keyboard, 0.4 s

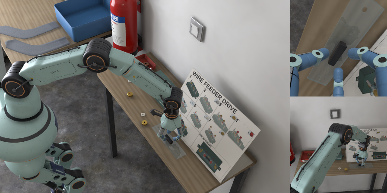R 120 1322 982, 0 100 0, 85 0 53, 36, tips 0 -26 146, 22 13 146, -23 13 146. Base. Camera 1361, 0 73 68, 100 -1 0

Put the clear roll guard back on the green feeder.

> f14
